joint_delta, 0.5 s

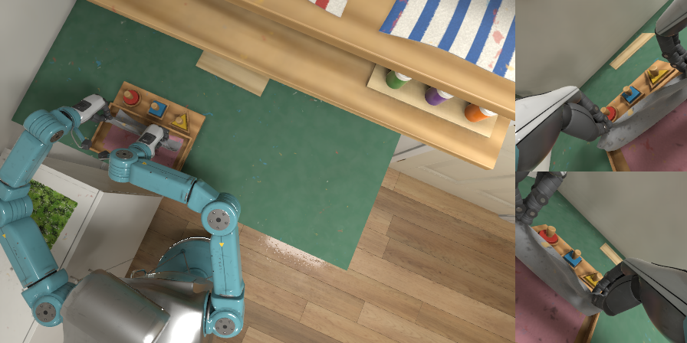R joints 127 1 -93 73 73 -95 91, 619 19 971, 0 0 -100, 94 -35 0, 0, tips 16 41 122, 22 55 125, 4 55 124. L joints 116 34 -75 74 79 -77 20, 691 185 994, 0 0 -100, -94 35 0, 0, tips 14 -43 123, 23 -44 123, 4 -48 126. Torso joints 142. Base. Camera 437 -305 1932, 11 0 -99, 6 -100 0

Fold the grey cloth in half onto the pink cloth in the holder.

R503488493411499528429500t501511495i499489496m500496498 L513426505367501504439500t504484493i497508497m501508495
